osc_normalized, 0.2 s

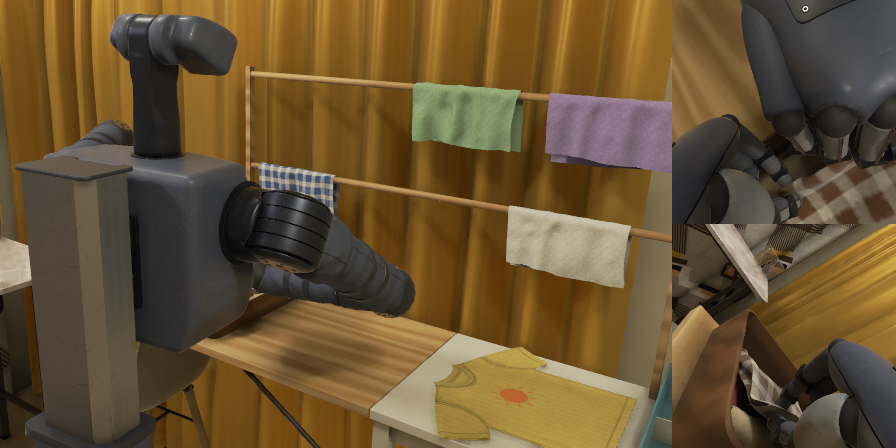R 448 195 61, 42 34 -84, 11 90 42, 0, tips 15 41 122, 16 57 124, 7 45 63, -10 43 56, -22 41 51. L 527 187 61, 9 41 -91, 10 90 42, 0, tips 15 -40 123, 17 -56 124, 7 -45 63, -10 -43 56, -22 -42 51. Base. Camera -715 -689 680, 86 43 -28, 46 -89 4

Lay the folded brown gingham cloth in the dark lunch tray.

[0.001, 0.000, -0.010, 0.000, 0.000, 0.000, 1.00, 0.000, 0.000, 0.000, 0.000, 0.000, 0.000, 0.000, 0.000, 0.000, 0.000, 0.000, 0.000, 0.000, 0.000, 0.000, 0.001, 0.000, -0.011, 0.000, 0.000, 0.000, 1.00, 0.000, 0.000, 0.000, 0.000, 0.000, 0.000, 0.000, 0.000, 0.000, 0.000, 0.000, 0.000, 0.000, 0.000, 0.000, 0.000, 0.000, 0.000]
